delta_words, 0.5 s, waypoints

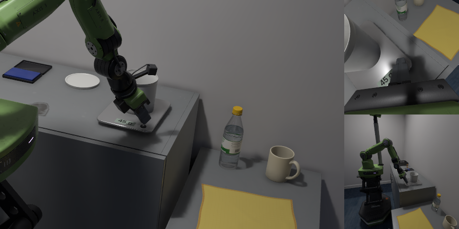R 2 759 1435, 45 82 35, 62 0 -79, 0. Camera 808, 5 46 89, 99 -11 0

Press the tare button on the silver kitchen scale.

R right 1 down 11 away 7
